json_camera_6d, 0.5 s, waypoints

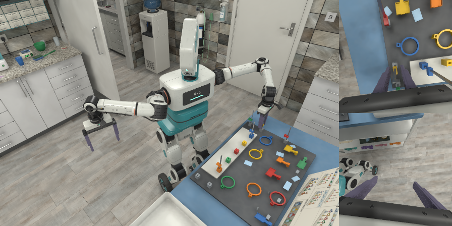R -338 158 1155, 5 77 64, -86 35 -36, 128. L 607 76 1446, 7 77 63, -70 49 -52, 36. Base. Camera 1079, -5 -77 -64
{"right": {"position": [-0.338, 0.158, 1.155], "rotation": [0.501, 0.537, -0.679, -0.864, 0.353, -0.359], "gripper": 0.128}, "left": {"position": [0.607, 0.076, 1.446], "rotation": [0.707, 0.405, -0.580, -0.704, 0.486, -0.518], "gripper": 0.036}, "base": [0.000, 0.000, 0.000]}

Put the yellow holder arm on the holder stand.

{"right": {"position": [-0.338, 0.158, 1.155], "rotation": [0.501, 0.537, -0.679, -0.864, 0.353, -0.359], "gripper": 0.128}, "left": {"position": [0.607, 0.076, 1.446], "rotation": [0.707, 0.404, -0.581, -0.704, 0.486, -0.518], "gripper": 0.000}, "base": [0.000, 0.000, 0.000]}
